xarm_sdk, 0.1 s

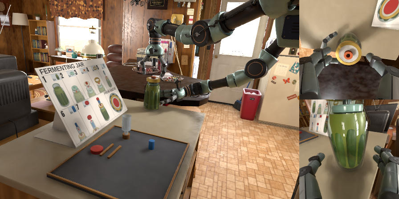R 629 19 60, 58 78 -24, 80 -59 0, 115, tips 0 -67 145, 12 65 147, -12 65 147. L 651 61 204, -2 0 -100, 92 40 -2, 81, tips 0 49 145, 12 -49 147, -12 -49 147. Base. Camera 6 908 399, 58 -75 -31, -78 -63 6
right.set_servo_cartesian([628.8, 19.0, 60.0, 179.6, -76.2, 54.0])
right.set_gripper_position(776)
right.move_thumb(0.0, -66.9, 145.1)
right.move_index(11.5, 65.2, 146.7)
right.move_middle(-11.5, 65.4, 146.8)
left.set_servo_cartesian([650.6, 60.8, 204.3, -179.1, -0.6, 113.5])
left.set_gripper_position(544)
left.move_thumb(0.0, 49.3, 145.4)
left.move_index(11.5, -48.6, 146.5)
left.move_middle(-11.5, -48.5, 146.8)
base.move(0.0, 0.0, 0.0)

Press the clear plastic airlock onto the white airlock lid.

right.set_servo_cartesian([610.8, -4.3, 71.7, 179.8, -76.2, 55.8])
right.set_gripper_position(778)
right.move_thumb(0.0, -67.5, 145.3)
right.move_index(11.5, 66.0, 146.6)
right.move_middle(-11.5, 65.8, 146.7)
left.set_servo_cartesian([641.6, 97.9, 215.3, -178.0, -1.0, 122.5])
left.set_gripper_position(392)
left.move_thumb(0.0, 37.9, 145.4)
left.move_index(11.5, -37.0, 146.5)
left.move_middle(-11.5, -37.2, 146.8)
